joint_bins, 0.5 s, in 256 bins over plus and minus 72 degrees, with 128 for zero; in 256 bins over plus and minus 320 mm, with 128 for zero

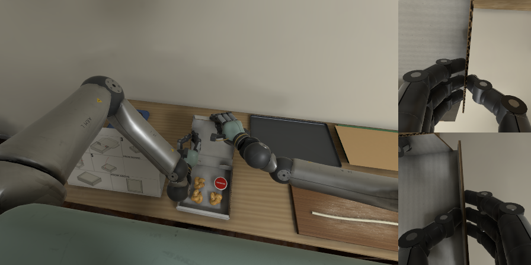R joints 51 45 -94 120 24 -39 67, 561 3 234, 78 55 -31, 38 -2 92, 0, tips 0 -10 143, 23 6 147, 0 4 146, -23 3 144. L joints 79 14 -141 115 -35 -111 81, 511 102 158, 99 0 -16, 1 100 4, 0, tips 0 9 145, 23 -6 146, 0 -5 146, -23 -5 146. Torso joints 931. Base. Head 9 54. Camera 127 10 747, 57 9 -81, 15 -99 0

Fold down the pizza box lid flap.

141 129 140 129 71 125 184 0 128 128 128 128 128 128 128 128 128 128 128 128 128 128 128 128 128 128 128 0 128 128 128 128 128 128 128 128 128 128 128 128 128 128 128 128 128 128
